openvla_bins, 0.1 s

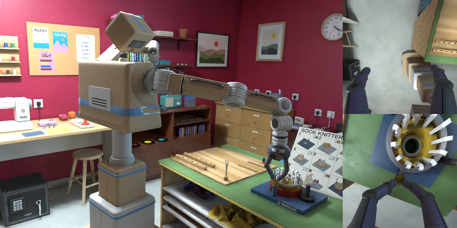R 453 270 1220, -2 98 19, 86 12 -49, 10, tips 0 -15 148, 0 12 148. L -123 -144 1892, -3 98 19, 71 15 -69, 126, tips 0 75 146, 0 -74 147. Base. Camera 1380, 2 -98 -19

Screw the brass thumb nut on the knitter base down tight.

128 128 128 128 128 128 11 128 129 128 128 127 128 127 128 128 128 128 128 255 128 128 128 128 128 128 128 128 128
